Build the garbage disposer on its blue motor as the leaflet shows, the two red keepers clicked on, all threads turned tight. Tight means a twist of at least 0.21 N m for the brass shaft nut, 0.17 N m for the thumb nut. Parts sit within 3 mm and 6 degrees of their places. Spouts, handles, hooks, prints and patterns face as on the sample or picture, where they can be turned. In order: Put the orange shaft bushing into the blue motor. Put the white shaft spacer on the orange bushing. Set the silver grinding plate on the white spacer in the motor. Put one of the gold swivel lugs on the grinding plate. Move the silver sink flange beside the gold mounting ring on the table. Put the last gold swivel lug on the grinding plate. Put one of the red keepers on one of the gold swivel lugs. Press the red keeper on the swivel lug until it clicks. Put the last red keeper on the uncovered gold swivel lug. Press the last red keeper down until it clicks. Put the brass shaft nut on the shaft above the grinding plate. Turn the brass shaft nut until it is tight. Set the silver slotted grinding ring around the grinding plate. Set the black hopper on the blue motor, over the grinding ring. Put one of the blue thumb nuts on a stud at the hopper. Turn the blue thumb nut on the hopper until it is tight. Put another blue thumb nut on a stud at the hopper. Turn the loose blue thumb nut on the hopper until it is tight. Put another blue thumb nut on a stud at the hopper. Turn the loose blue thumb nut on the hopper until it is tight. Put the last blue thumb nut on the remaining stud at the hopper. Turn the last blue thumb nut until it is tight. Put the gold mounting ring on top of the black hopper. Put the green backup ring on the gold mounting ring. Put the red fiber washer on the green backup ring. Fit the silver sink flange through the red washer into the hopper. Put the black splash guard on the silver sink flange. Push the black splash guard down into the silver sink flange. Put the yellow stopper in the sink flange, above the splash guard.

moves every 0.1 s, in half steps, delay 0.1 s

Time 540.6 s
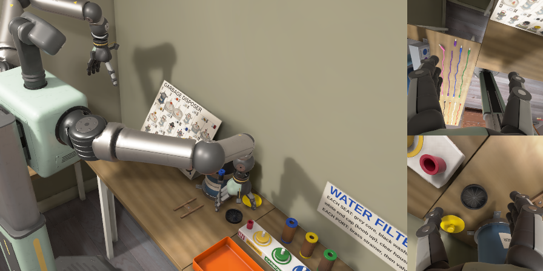C537 R553789514500600500400500503126t500427645i523571646m500571647r477571647e515681460 L408720633500600500575500434126t500576645i523426647m500426647r477426647e334634627

Rt500498500i500523488m500503500r500522489
Ri500518490r500518489
Rt500499500i500510493r500513491
Ri500508494r500509493
hold
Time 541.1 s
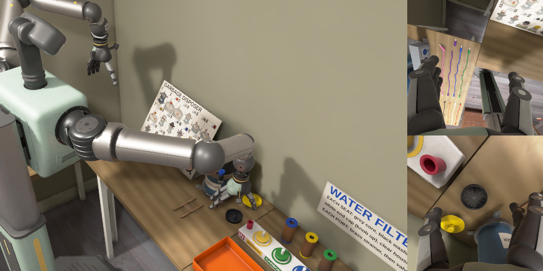C537 R553789514500600500400500503126t500425645i523598633m500574646r477597634e515681460 L407720633500600500575500434126t500576645i523426647m500426647r477426647e334634627

hold
R499502498t500504500m500496500
R499506498t500507500m500493500
R497508499t500510500m500490500
R498506501t500511500m500490500
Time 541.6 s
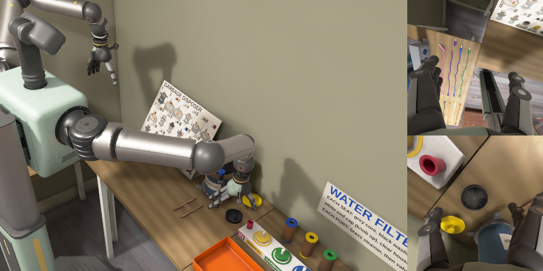C537 R553790513500600500400500503125t500428645i523603629m500570647r477603629e515682460 L407720633500600500575500434126t500576645i523426647m500426647r477426647e334634627

R498506501t500510500m500490500e502514506
R497506499t500508500m500489500
R496508498t500506500m500489500
R500506500t500506500m500496500
R498506501t500506500m500496500
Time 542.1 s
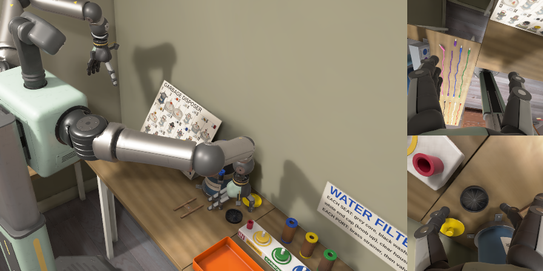C537 R553792513500600500400500503095t500441646i523603629m500554647r477603629e515684461 L408720633500600500575500434126t500576645i523426647m500426647r477426647e334634627

R497508499t500500499
R497508499t500501500i500498501m500489500r500499501
R497506499500498500500t500499500i500499500m500499500r500500499
R497506499t500503500i500501499
R497506499t500505500
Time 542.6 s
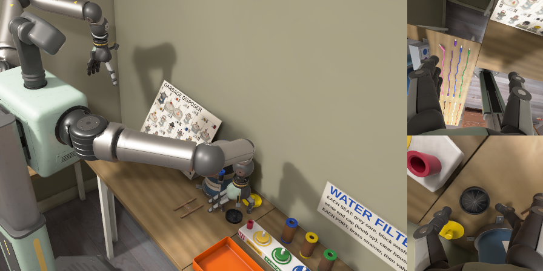C537 R553795514500600500400500502085t500444645i523601631m500546647r477602630e516685462 L407720633500600500575500434126t500576645i523426647m500426647r477426647e334634627

R498506501r500504496
R498508501r500504496
R497510499
R497510499
R497516499
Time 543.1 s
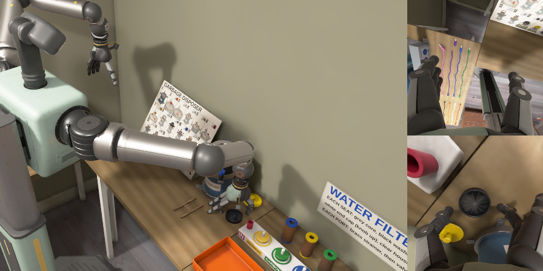C537 R553798514500600500400500502084t500448645i523603629m500550647r477599632e516686463 L407720633500600500575500434126t500576645i523426647m500426647r477426647e334634627

R497520499
R497514499
hold
Rr500504496
hold
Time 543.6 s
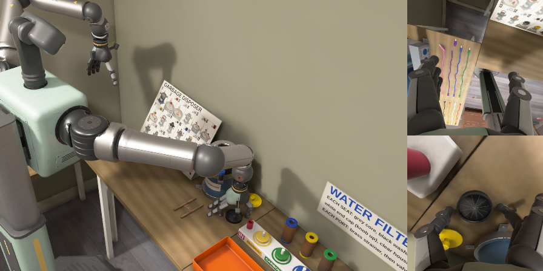C537 R553802514500600500400500502084t500448645i523603629m500550647r477599633e516688464 L407720633500600500575500434126t500576645i523426647m500426647r477426647e334634627

Rm500499500r500504497
Rt500504500m500495500
Rt500508500m500492500
Rt500511500m500489500
Rt500509500m500495500
Rt500507500m500495500
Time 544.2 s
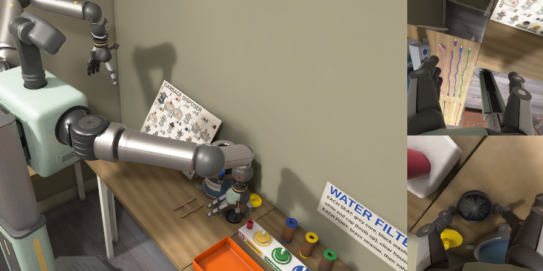C537 R553802514500600500400500502068t500456645i523603629m500541647r477602629e516688464 L408720633500600500575500434126t500576645i523426647m500426647r477426647e334634627

Rt500495500i500499501
Rt500498500i500496503m500490499r500498502
Rt500502499i500494505m500485498r500494505
Rt500506499i500494505m500488498
Rt500511499i500494505m500488498r500494505
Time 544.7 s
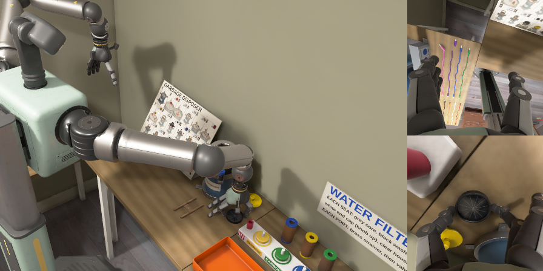C537 R553802514500600500400500502066t500453645i523599632m500537646r477599632e516688464 L407720633500600500575500434126t500576645i523426647m500426647r477426647e334634627

Rt500512499i500494505r500494505
Ri500493505m500488498r500494505
Ri500493504r500493505
Ri500494504m500487498
R497494499i500493504
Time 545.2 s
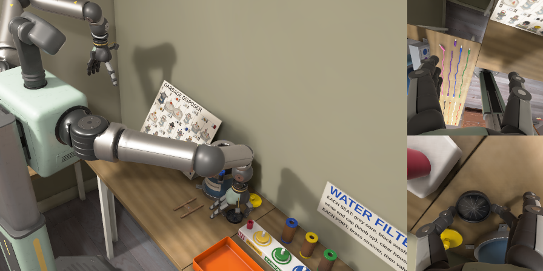C537 R553802514500600500400500502065t500455645i523589639m500537646r477591639e516688464 L407720633500600500575500434126t500576645i523426647m500426647r477426647e334634627

R497480499t500510499i500493504r500498501
R497460499
R494434494i500496502r500497501
R488414489i500497501r500496502
R484400486499498498500i500497501r500495502
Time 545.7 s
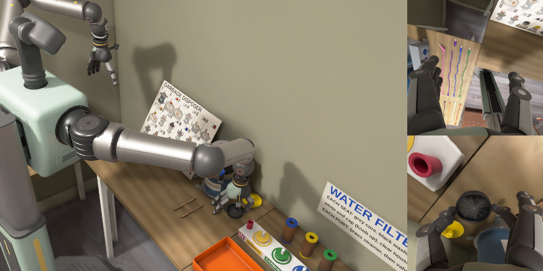C537 R553791513500600500400500502065t500455645i523581644m500538646r477586641e515685460 L408720633500600500575500434126t500576645i523426647m500426647r477426647e334634627

R485392488500496500500i500497501m500486498r500494503
R490390495500494500500
R492392505498494501500r500495502e496460498
R492394522498494501500e500446519
R494396535498494501500e502440532
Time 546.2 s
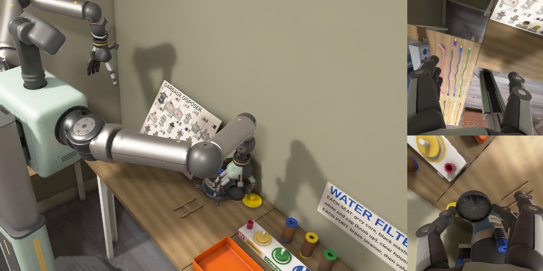C537 R550760513500600500400500497065t500455645i523578645m500538646r477578645e512673452 L408720633500600500575500434126t500576645i523426647m500426647r477426647e334634627

R490404547498496501500e502434547
R487412561500496500500e499428558
R482424576e498432570
R477442586e497438583
R471462595e495448591
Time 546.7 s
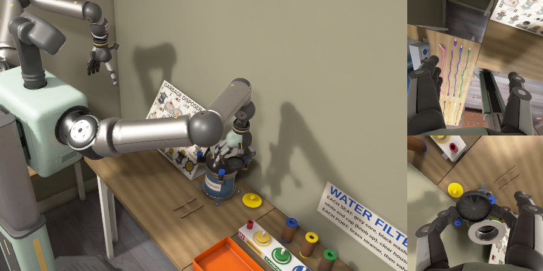C537 R548740528500600500400500494065t500456645i523578645m500538646r477577645e512659463 L407720633500600500575500434126t500576645i523426647m500426647r477426647e334634627

R467480600e496468593
R468502590e498490582
R470514572
R480520544
R490520518
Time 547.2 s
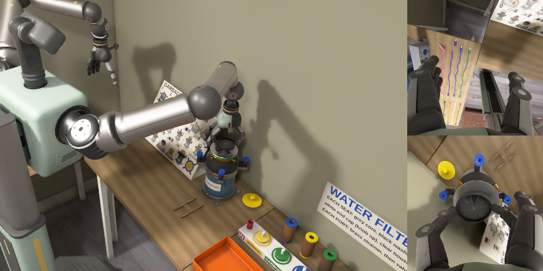C537 R540739552500600500400500494065t500456645i523578645m500538646r477577645e511652484 L407720634500600500575500434126t500576645i523426647m500426647r477426647e334634627

R496512505
R497504499
hold
hold
hold
hold
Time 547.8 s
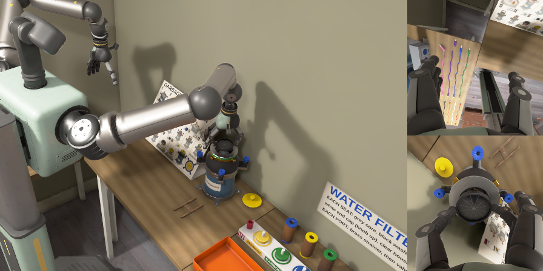C537 R540742553500600500400500494065t500456645i523578645m500538646r477577645e511653486 L407720633500600500575500434126t500576645i523426647m500426647r477426647e334634627

R498502497501500502500
R498506497502500503500
R498508497
R498506497501500502500
R496506498501500502500
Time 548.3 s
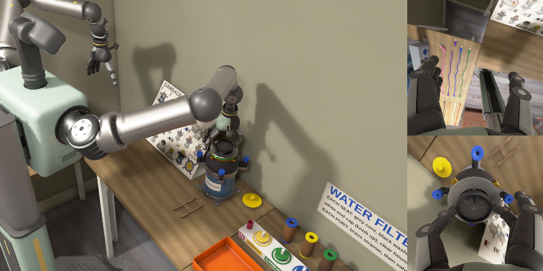C537 R540743553499600501400499494065t500456645i523578645m500538646r477577645e512654485 L407720633500600500575500434126t500576645i523426647m500426647r477426647e334634627

R497506499501500502500
R497506499
R499504498
R498502497
hold
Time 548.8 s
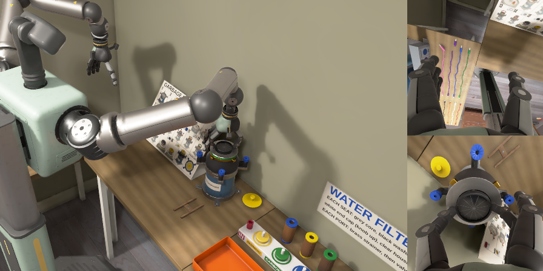C537 R540745553498600502400498494065t500456645i523578645m500538646r477577645e512655485 L407720633500600500575500434126t500576645i523426647m500426647r477426647e334634627

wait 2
Rt500504500m500493499
Rt500499500m500499500
Rm500501500
Rt500499500
Rt500499500m500501500
Rt500498501i500502499r500502499
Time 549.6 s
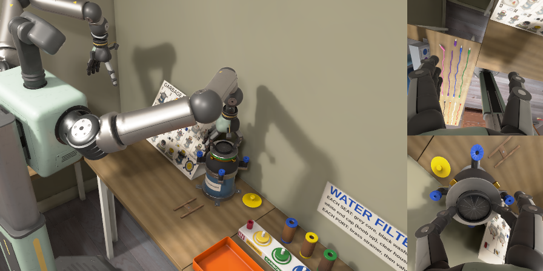C537 R540745553498600502400498494068t500455644i523578645m500540647r477577645e512655485 L407720633500600500575500434126t500576645i523426647m500426647r477426647e334634627

Rt500497501
hold
hold
R499492498t500497500
R499482498497500499500
R500476500498500497500t500499500
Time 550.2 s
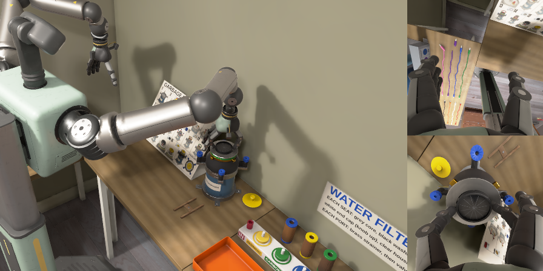C537 R540744552498600501400498494070t500453645i523580644m500541647r477579644e512655485 L407720633500600500575500434126t500576645i523426647m500426647r477426647e334634627

R498476501498500497500i500504498m500501500r500504498
Rt500497500i500512493m500505500r500514493
Rt500496500i500514492m500508500r500517490
R499498498t500496500i500513492
Ri500510493r500511492
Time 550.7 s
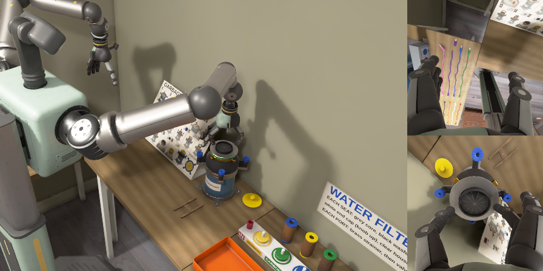C537 R540740553500600500400499494077t500450645i523589639m500544647r477590639e511653486 L407720633500600500575500434126t500576645i523426647m500426647r477426647e334634627

Rt500499500i500509493r500508494
R497498499t500501500
Ri500505496m500496500r500502498
Rt500504500i500502498m500493500r500501499
Rt500507500m500490500
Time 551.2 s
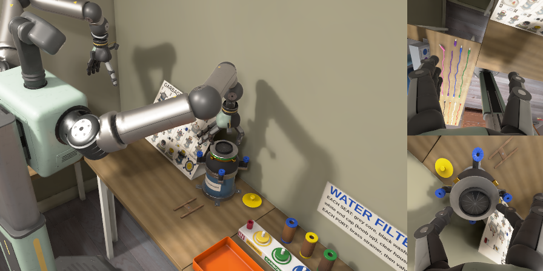C537 R540740553499600500400499494081t500448645i523603629m500547647r477601630e511653486 L407720633500600500575500434126t500576645i523426647m500426647r477426647e334634627

Rt500510500m500489500
Rt500511500m500488500
Rm500488500
Rt500507500m500488500
Rt500508500m500488500
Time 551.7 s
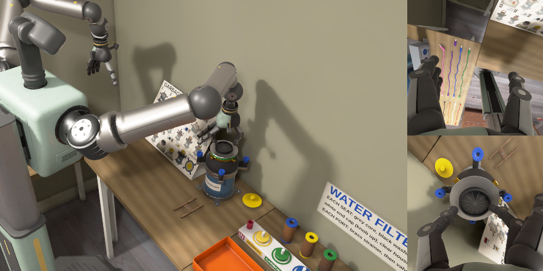C537 R540740553499600500400499494056t500458645i523602629m500532647r477601631e511653486 L407720633500600500575500434126t500576645i523426647m500426647r477426647e334634627

Rt500510500m500488500
Rt500511500m500488500
Rt500512500m500495500
Rt500513500m500495500
Rt500513500m500497500
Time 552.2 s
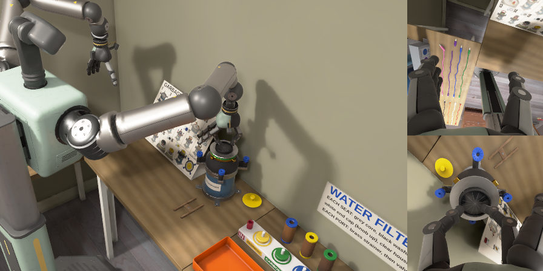C537 R540740553499600500400499494028t500470646i523602629m500516647r477601631e511653486 L407720633500600500575500434126t500576645i523426647m500426647r477426647e334634627

Rt500502499m500497499
Rt500505498i500498502m500491497r500500499
Rt500504499i500501500m500499500r500502498
Rt500505500
hold
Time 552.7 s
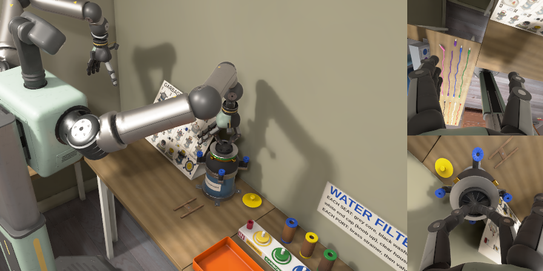C537 R540740553499600500400499494011t500481644i523602629m500510645r477599632e511653486 L407720633500600500575500434126t500576645i523426647m500426647r477426647e334634627

Rt500501500m500499500
Rt500503499i500499501m500494498r500501499
R497500499t500502500i500501499m500501500r500504497
R497502499
R499504498r500503497
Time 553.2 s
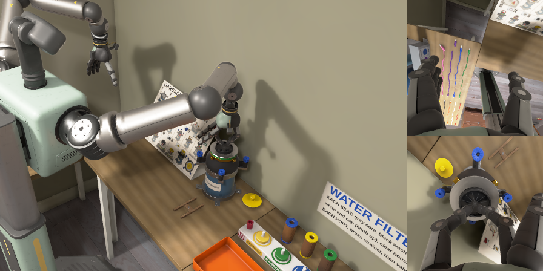C537 R540741553499600500400499494007t500485644i523601630m500510646r477601631e511653486 L407720633500600500575500434126t500576645i523426647m500426647r477426647e334634627

R499504498i500502498
R499504498
R497504499
R496504498
hold
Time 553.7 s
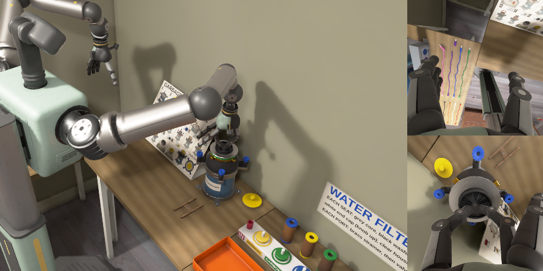C537 R540742553499600500400499494010t500485645i523601631m500513646r477603629e511654486 L407720633500600500575500434126t500576645i523426647m500426647r477426647e334634627

hold
hold
R497504499
R497512499
R499518498
R498522497
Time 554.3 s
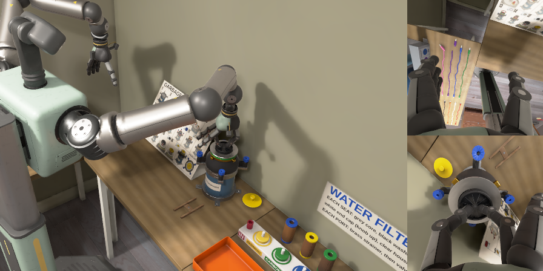C537 R540743553500600500400500494009t500486644i523601631m500513646r477603629e512654486 L407720633500600500575500434126t500576645i523426647m500426647r477426647e334634627

R498528497t500499501
R498534497i500502498
R499530498t500503499i500500499m500496499r500498502
R498524497t500499501i500503498m500501501r500500501
R496524498
